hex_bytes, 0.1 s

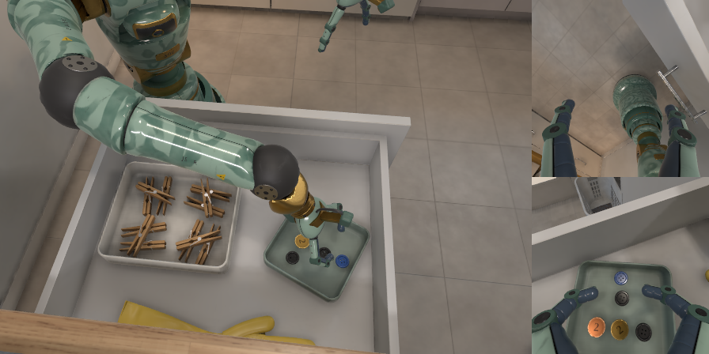R 97 531 191, 56 79 -25, -41 0 -91, 37, tips 0 -24 85, 0 23 85. L 122 419 511, 0 100 0, -78 0 -63, 83, tips 0 50 96, 0 -49 97. Camera 591, -1 87 50, 100 1 0

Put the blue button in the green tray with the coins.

8188017257F87B87FB8AF8008097F3800800800800800800800800800000800800800800800800
